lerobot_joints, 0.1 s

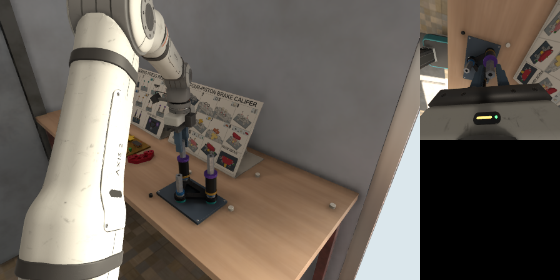R joints -32 34 88 0 57 107, 557 317 161, 0 1 -100, 96 27 0, 26. Torso joints 519. Base. Camera 46 -217 571, 68 56 -47, 63 -78 -1
{"j1.pos": -32.4, "j2.pos": 34.0, "j3.pos": 88.3, "j4.pos": 0.3, "j5.pos": 57.5, "j6.pos": 106.7, "grip.pos": 24, "t1.pos": 519.5, "forward.pos": 0.0, "left.pos": 0.0, "turn_left.pos": 0.0}

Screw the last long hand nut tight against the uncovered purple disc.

{"j1.pos": -32.4, "j2.pos": 34.1, "j3.pos": 88.0, "j4.pos": 0.3, "j5.pos": 57.8, "j6.pos": 75.8, "grip.pos": 24, "t1.pos": 519.5, "forward.pos": 0.1, "left.pos": 0.0, "turn_left.pos": 0.0}
